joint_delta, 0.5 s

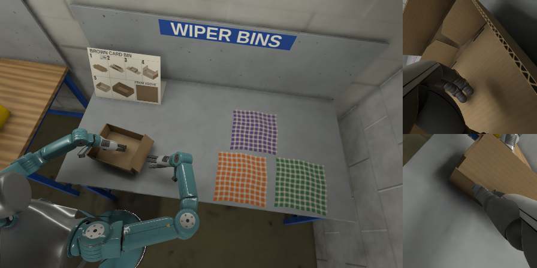R joints 63 69 -67 93 112 -64 -64, 447 -327 862, -7 1 -100, 23 97 0, 29, tips 55 104 75, 27 143 97, 4 153 102. L joints 52 13 -54 92 49 -68 -33, 503 -26 838, 25 3 -97, -12 99 0, 63, tips 15 -8 124, 21 -88 125, 4 -85 125. Torso joints 279. Base. Camera 140 -542 1978, 44 5 -90, 21 -98 5

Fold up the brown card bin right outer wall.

R507489500512487501525501t500500500i500500500m502502497 L500492488481489498499505t500500500i503492501m500500500 B500500500
